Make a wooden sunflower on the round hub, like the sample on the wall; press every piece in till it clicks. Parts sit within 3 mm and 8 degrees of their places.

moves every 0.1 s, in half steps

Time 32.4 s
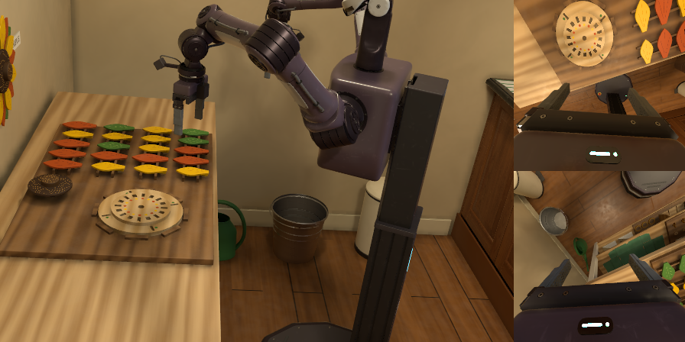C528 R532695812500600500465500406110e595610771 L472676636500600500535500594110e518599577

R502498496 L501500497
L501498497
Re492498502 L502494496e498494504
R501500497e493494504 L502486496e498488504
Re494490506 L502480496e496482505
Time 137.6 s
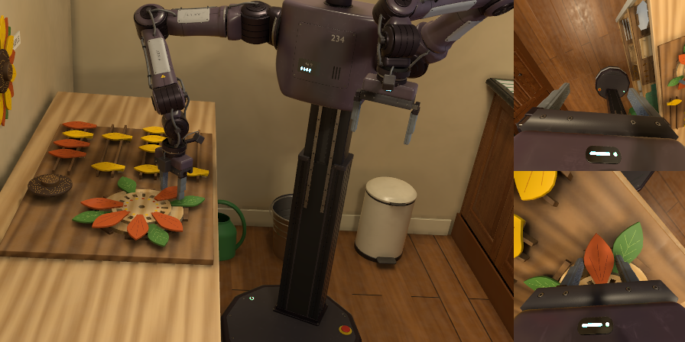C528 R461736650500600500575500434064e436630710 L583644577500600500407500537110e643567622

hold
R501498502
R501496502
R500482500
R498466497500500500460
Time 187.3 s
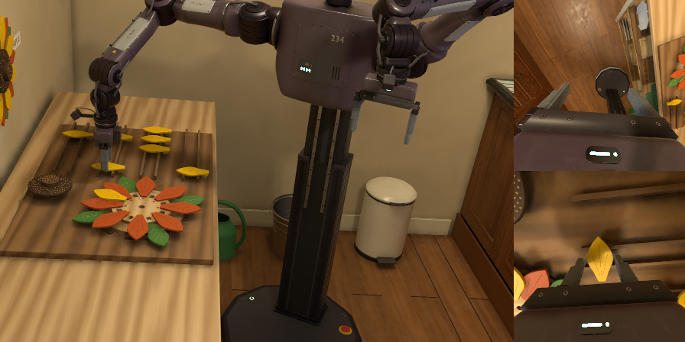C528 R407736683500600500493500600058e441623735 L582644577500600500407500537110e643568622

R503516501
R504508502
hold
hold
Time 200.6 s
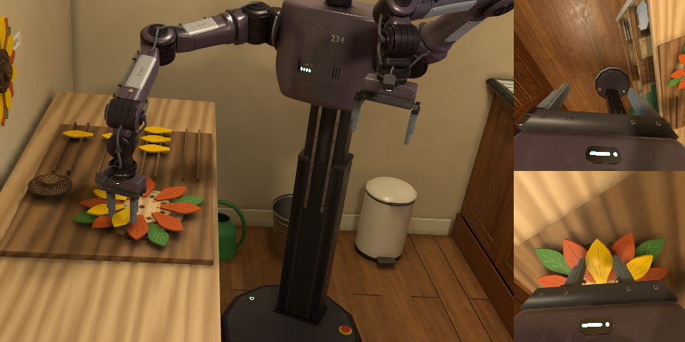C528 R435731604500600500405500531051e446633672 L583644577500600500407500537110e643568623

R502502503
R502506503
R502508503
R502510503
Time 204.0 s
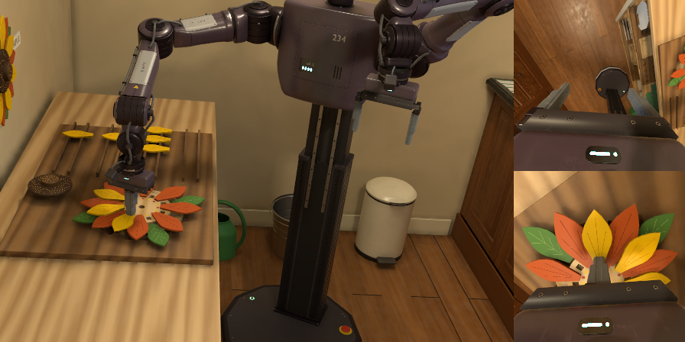C528 R438733614500600500405500532000e442633680 L583644577500600500407500537110e642568622

R501466518500504500540
R500448553498516501540
R503450597498530501540
R504470624500538500540
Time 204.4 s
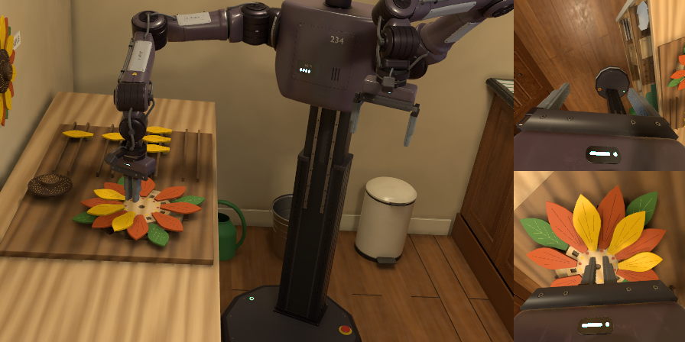C528 R438726625499600500410499543019e437629695 L582645576500600500407500537110e643568623

R503490627499540498539
R501502624499542498500
R501502619500542500500
R501502619502542499500
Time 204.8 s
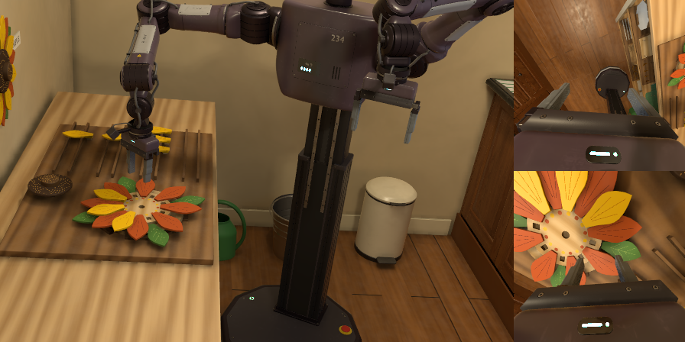C528 R437725653499600499428500569058e437626721 L582644577500600500407500537110e643568623

R505500622502542499500
R505500626500542500500
R504500624500542500500e546472601
R504500624500542500500e555474593
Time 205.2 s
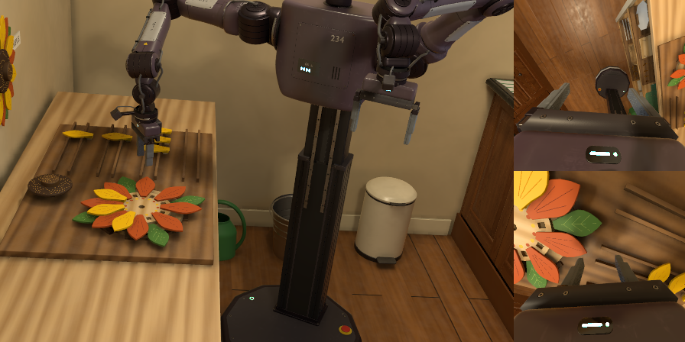C528 R437725680500600500454500589058e445620745 L582644577500600500407500537110e643568622

R502500621500540500500e563474586
R502500616500538500500e567476577
R502500605500536500500e564480565
R502500593500530500500
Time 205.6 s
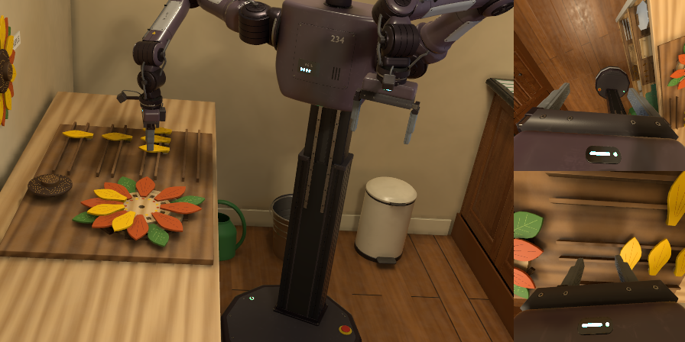C528 R437725705499600500482500598058e460614763 L582644577500600500407500537110e643568622

R503502581500520500500
R503508565500512500500
R503512549
R502516531
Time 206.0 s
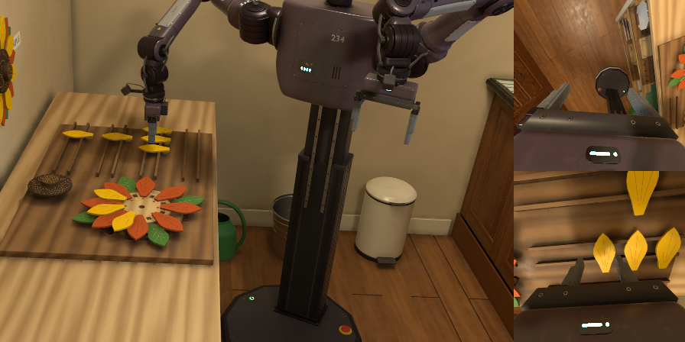C528 R437727720500600500493500600058e468610769 L583644577500600500407500537110e643568622

R501516513
R502510503
hold
hold
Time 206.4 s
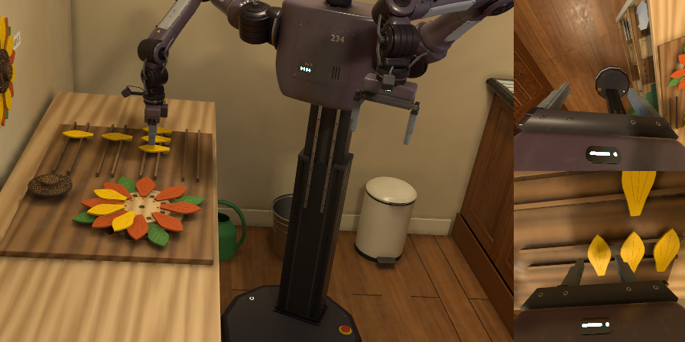C528 R436730722500600500493500600058e468610769 L582644577500600500407500537110e643568622

R503498501
R503502501
R503516501e490514494
R501530502e482518489
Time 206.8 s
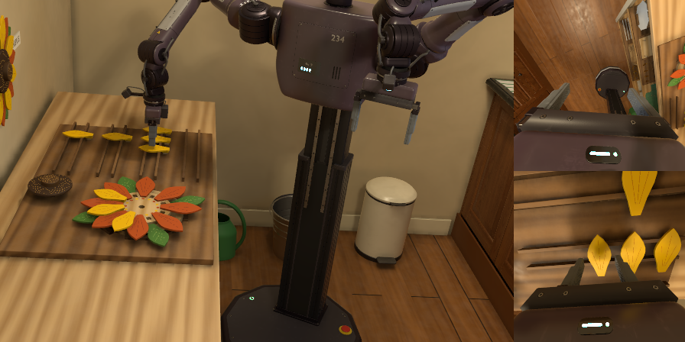C528 R437731722500600500493500600058e467612768 L583644577500600500407500537110e643568622

R501532502500502500500e482516489
R503528501
R503518501500500500500
R503508501
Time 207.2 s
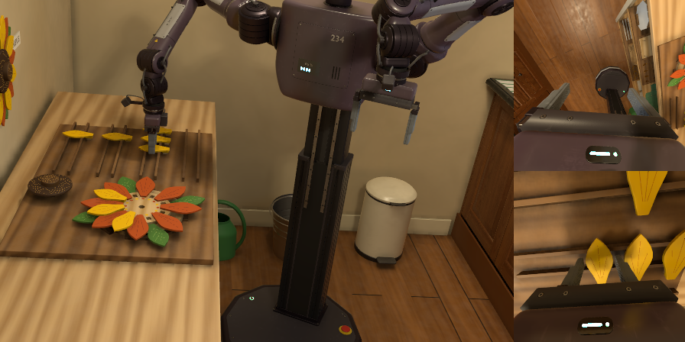C528 R436738722500600500493500600058e464614766 L582644577500600500407500537110e643568622

R503502501
hold
hold
R503498501500500500481
hold
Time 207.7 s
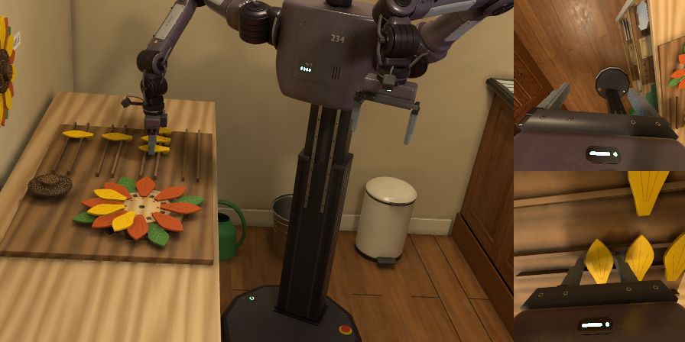C528 R436738722500600500493500600058e463614766 L582644577500600500407500537110e643568622

hold
hold
hold
hold
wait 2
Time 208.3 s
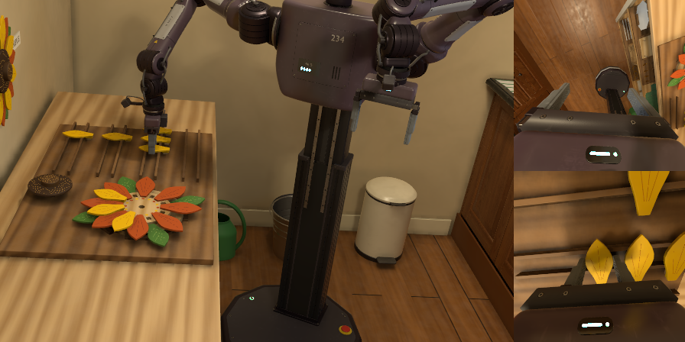C528 R437738722500600500493500600051e463614766 L582644577500600500407500537110e643568622

R503472501
R503448494500498500500
R508440466500490500500
R513446430500476500500e484504488
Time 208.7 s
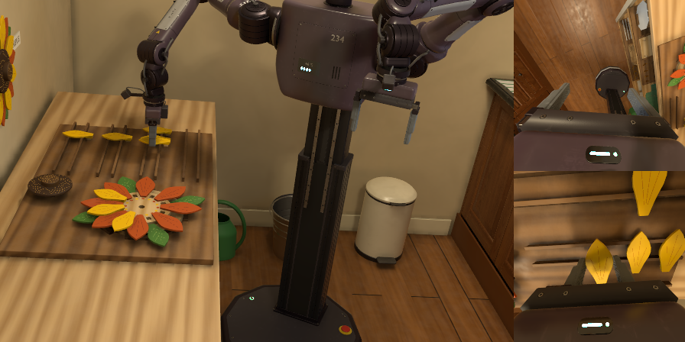C528 R438728716500600500488500599051e466611767 L583644577500600500407500537110e643568622

R515468402500458500500e452518465
R517488384500444500500e429526439
R519498379500438500500e422530424
R520498381500436500500e426534415
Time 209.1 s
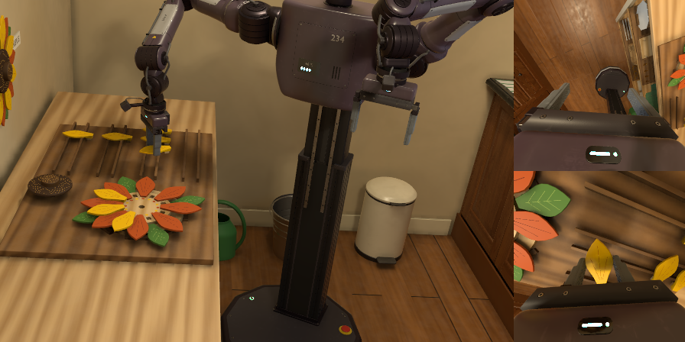C528 R441725691500600500448500585051e453616756 L582644576500600500407500537110e643568622

R518496382500436500500e434534404
R521496382498436501500
R523496383498436501500
R520496381500438500500
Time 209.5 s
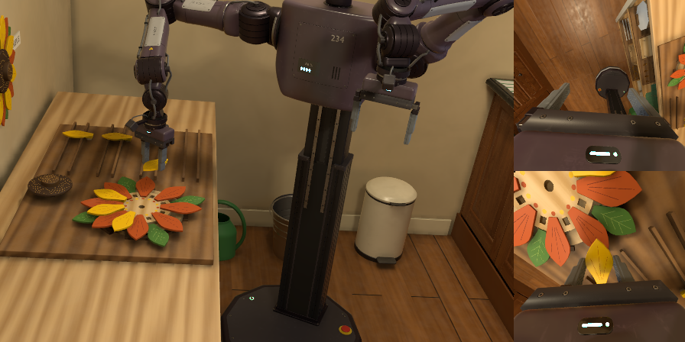C528 R446725664500600500413500550051e441623734 L582644577500600500407500537110e643568622

R520498381500438500500
R520498381498436501500
R520496381498436501500
R519496383501438502500e500508375
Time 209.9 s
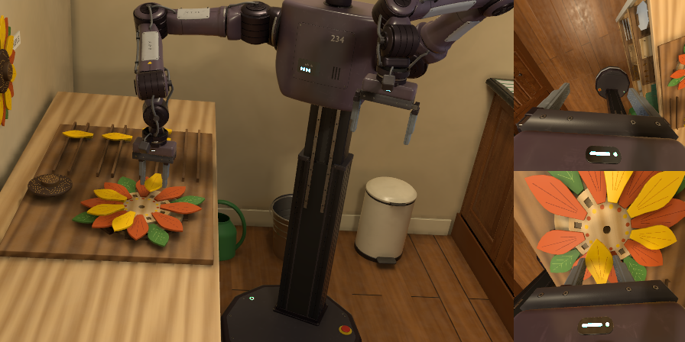C528 R450725638501600500400501503051e436629708 L582644576500600500407500537110e643568622

R518494386499438503500e510502377
R518494391498442501500e519506392
R516498403500452500500
R515504418500464500500
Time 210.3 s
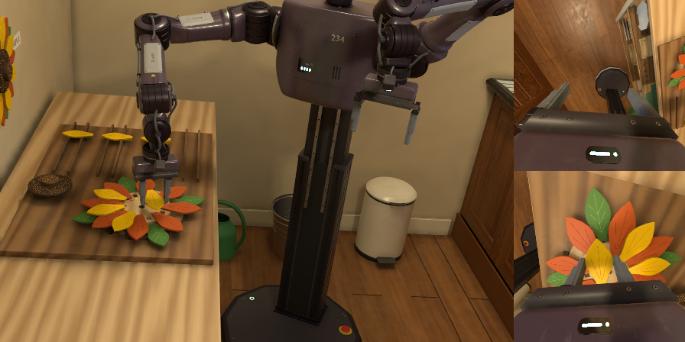C528 R454725614500600501407500463051e440630684 L583644576500600500407500537110e643567622

R512514436498478501500
R508522454498488501500
R505526476
R502526492
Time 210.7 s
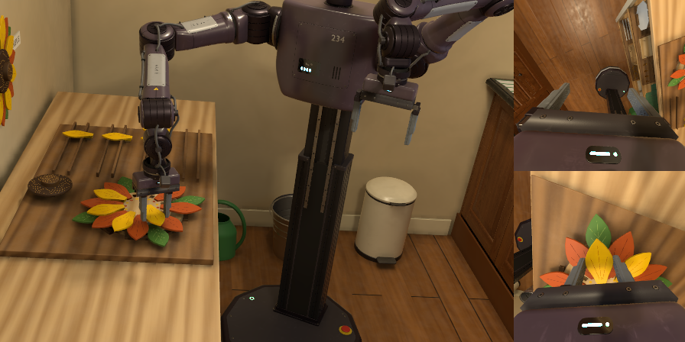C528 R455730605500600500410500456051e445632673 L583644576500600500407500537110e643567623

R500516500
hold
hold
hold
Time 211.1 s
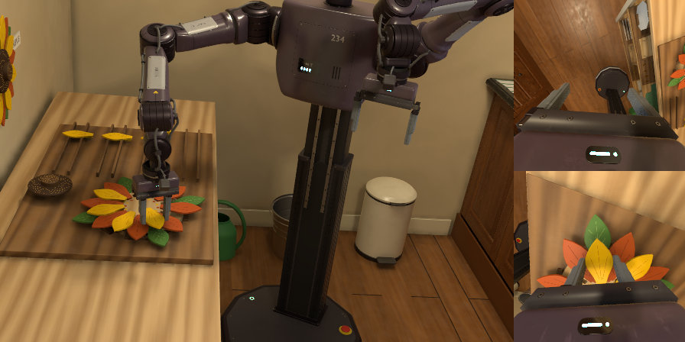C528 R455732605500600500410500456051e446633673 L583644577500600500407500537110e643567623

R501502502
R501506502
R502508503
R500508504
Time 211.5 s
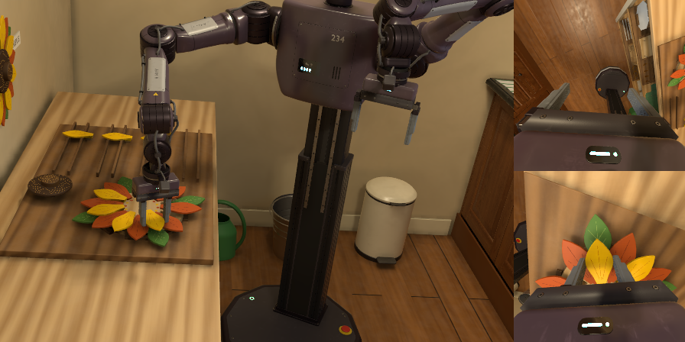C528 R455733605500600500410500456051e446634673 L583644576500600500407500537110e643567623

R499508503
R499508503
hold
hold
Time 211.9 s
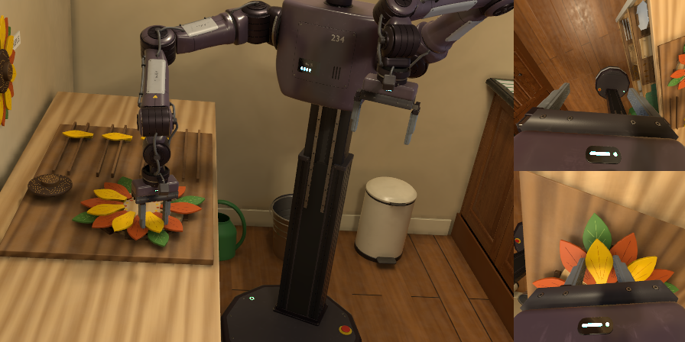C528 R455735605500600500410500456051e446635672 L583644576500600500407500537110e643567623

hold
R502498503500498500510
R502498503500498500508
hold
hold
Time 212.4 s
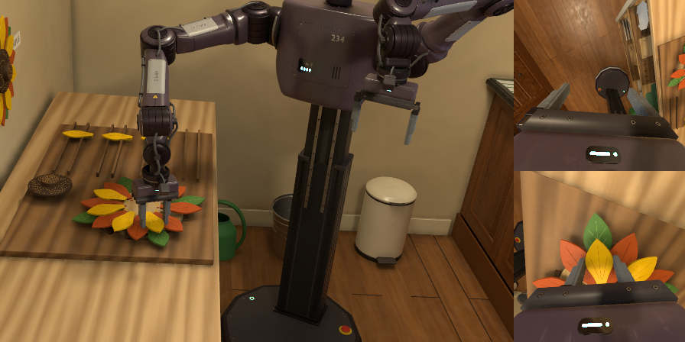C528 R455735606500600500411500455056e446635673 L583644576500600500407500537110e643567623

hold
hold
R501490502
R500474504
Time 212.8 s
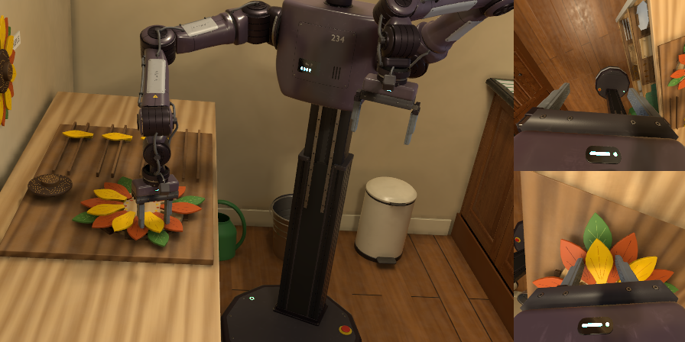C528 R455734606500600500411500455059e446634673 L583644576500600500407500537110e643567623

R497466511500500500460
R493472520500500500460
R489486529500502500460
R487496530500500500470
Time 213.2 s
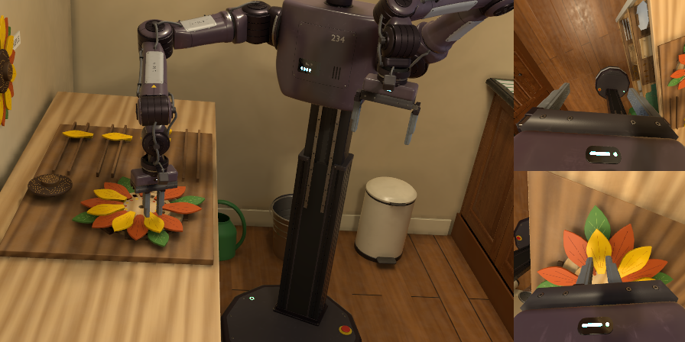C528 R453729609500600500410500456019e443632677 L583644576500600500407500537110e643567623

R487502530
R490506527500500500500
R493508520
R495510512
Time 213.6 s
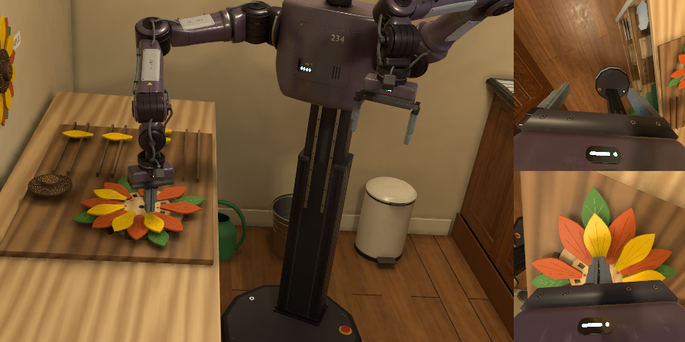C528 R451730615500600500410500455000e441632682 L583644577500600500407500537110e643567622

R499514507
R500520504
R501524502
R501526502
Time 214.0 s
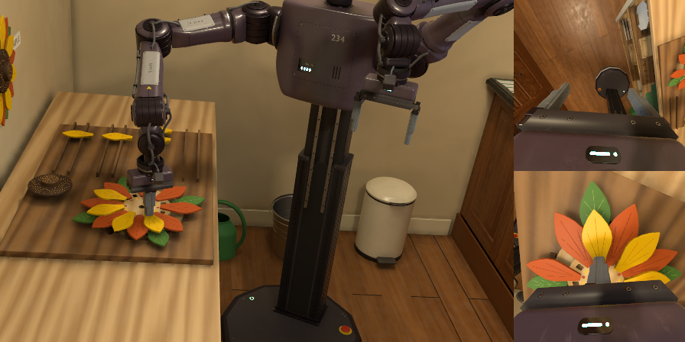C528 R450733615500600500410500456000e441633682 L583644577500600500407500537110e643567622

R501532502
R501532502
hold
hold
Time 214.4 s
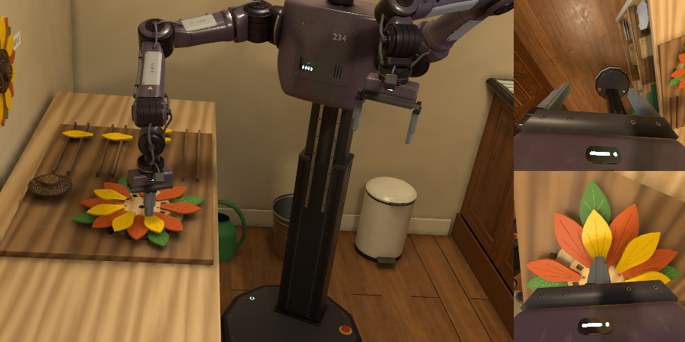C528 R450733615500600500410500456000e442633681 L583644577500600500407500537110e643567622

hold
R499496507500502500540
R499464519500508500540
R495446556498524501540
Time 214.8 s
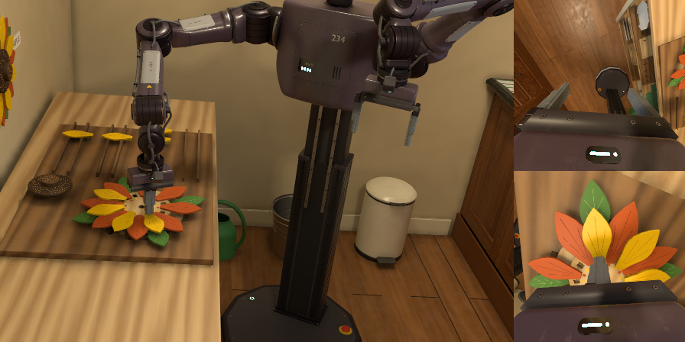C528 R450731616500600501409500458000e441632683 L582645576500600500407500537110e643568622

R493452601497540499540
R493472628499552498540
R490490632500560500540
R489500626500562500529
